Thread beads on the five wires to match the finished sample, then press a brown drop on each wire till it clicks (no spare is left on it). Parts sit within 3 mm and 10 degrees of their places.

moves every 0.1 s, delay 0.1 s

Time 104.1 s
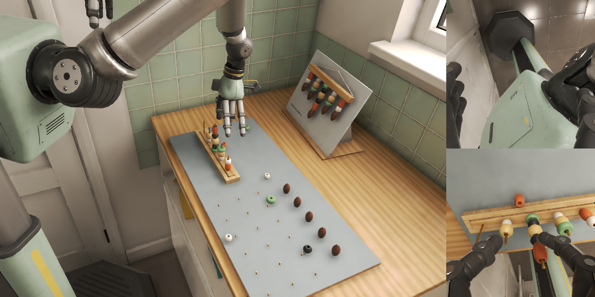C538 R502649473480597489534496406040t500470645i523603629m500528647r477601631e503530420 L430560447490598481523484404126t500576645i523426647m500426647r477426647e355499462

R501520499500490501500
R500519499500496500500
R499516500
R499515500
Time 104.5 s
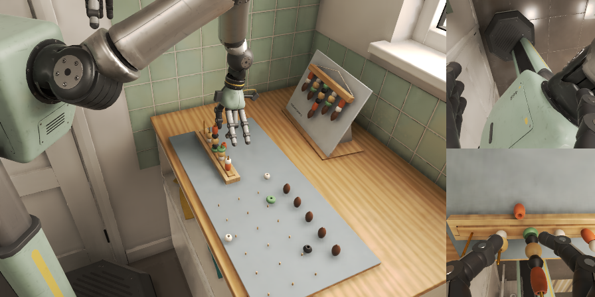C538 R503658473480597485549497413040t500470645i523603629m500528647r477601631e505535426 L430560447490598481523484404126t500576645i523426647m500426647r477426647e355499462

R499512499
R499509499
R499507500
R498506499
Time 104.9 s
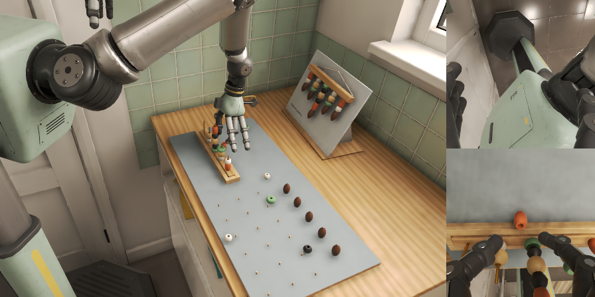C538 R503664473480597485549497413040t500470645i523603629m500528647r477601631e506538429 L430560447490598481523484404126t500576645i523426647m500426647r477426647e355499462

R498503499
R499501499
hold
hold
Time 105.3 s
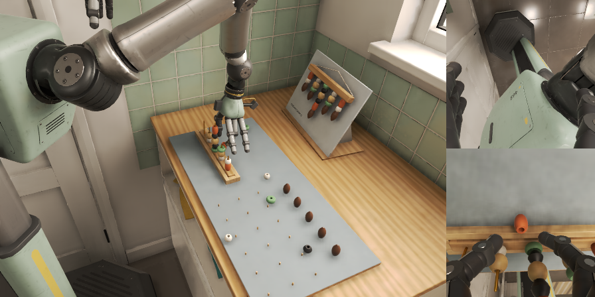C538 R503665473480597486549497413040t500470645i523603629m500528647r477601631e507540429 L430560447490598481523484404126t500576645i523426647m500426647r477426647e355499462

R500508499t500502500m500498500r500502498
R501517498t500505500m500495500
R501518498t500509500m500491500
R500513500t500511500m500489500
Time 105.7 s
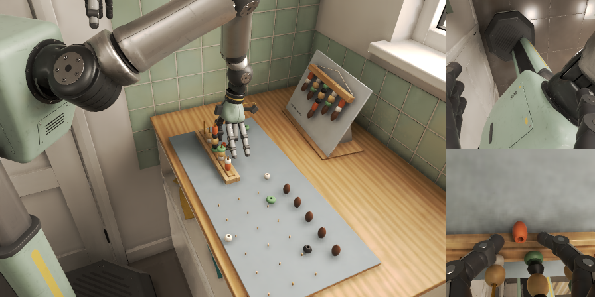C538 R503671472480597485549497413035t500473645i523603629m500525647r477600631e507542431 L430560447490598481523484404126t500576645i523426647m500426647r477426647e355499462

R499506500t500512500m500488500
R498501500t500503499i500499501m500496499r500502498
R498499499t500506498i500496504m500491497r500499500
Rt500509497i500494505m500487495r500496503
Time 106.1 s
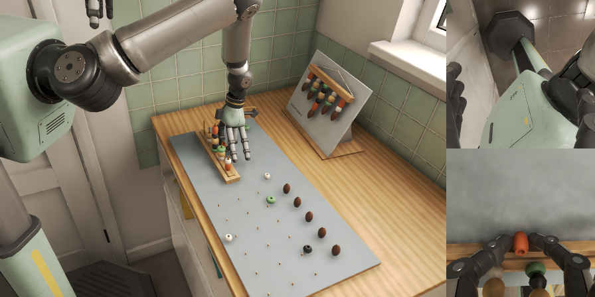C538 R503673473480597485549497413016t500482645i523603629m500516647r477600631e508544433 L430560447490598481523484404126t500576645i523426647m500426647r477426647e355499462

R499495499i500494505r500494505
R499490500t500507498i500494505m500491497r500495504
R499485500t500503499i500494505m500495498
R499480499i500493505m500496499r500499500
